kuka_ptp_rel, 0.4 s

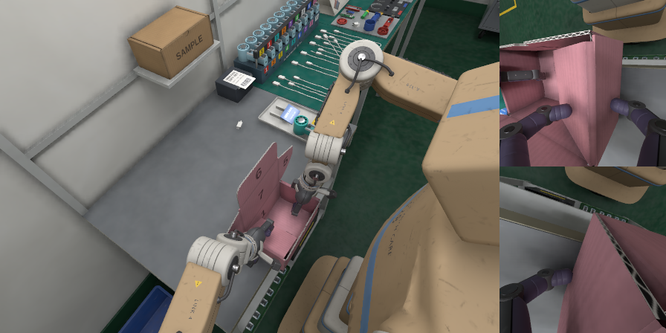R joints 103 5 -122 112 -55 -13 86, 355 -93 807, 20 8 -98, -28 96 2, 7, tips 0 -19 130, 0 4 129. L joints 91 34 -99 112 -50 3 77, 357 76 871, 0 -53 -85, 0 85 -53, 45, tips 0 42 140, 0 -20 131. Torso joints 461. Base. Camera 179 316 1644, 37 -45 -81, -82 -56 -7

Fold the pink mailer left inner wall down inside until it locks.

R: PTP_REL {A1 0.02, A2 -0.11, A3 0.03, A4 -0.04, A5 -0.06, A6 0.04, A7 0.09}
R: GRIP(0.0)
L: PTP_REL {A1 2.53, A2 -6.92, A3 -1.06, A4 -2.17, A5 -5.88, A6 -1.37, A7 4.52}
L: GRIP(41.2)
